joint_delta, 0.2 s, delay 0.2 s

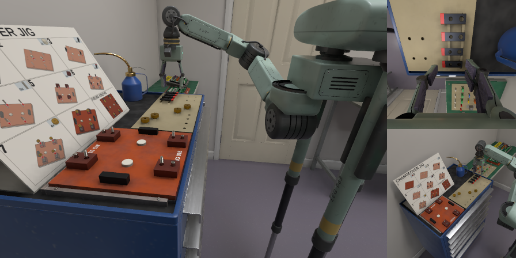R joints 82 111 -69 89 -67 110 -75, 631 -267 66, -1 1 -100, 100 0 -1, 61. Torso joints 575. Base. Camera 448 582 260, 9 -90 -43, -99 -11 3

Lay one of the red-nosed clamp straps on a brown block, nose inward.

R500498497504495495501500 B500500500
